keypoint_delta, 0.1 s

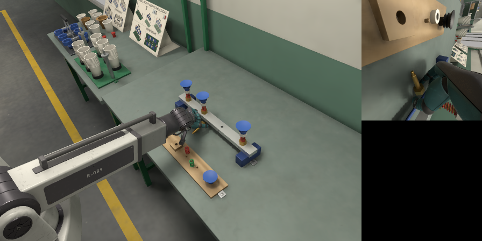R -20 842 840, 71 64 30, -58 29 76, 20, tips 15 21 122, 15 74 123, 6 36 86, -9 32 78, -18 32 70. Base. Camera 862, -9 69 72, 99 13 0

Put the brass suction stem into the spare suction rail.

R500501500494503509506497493t500509500i500493500m500499500r500499499l500500501
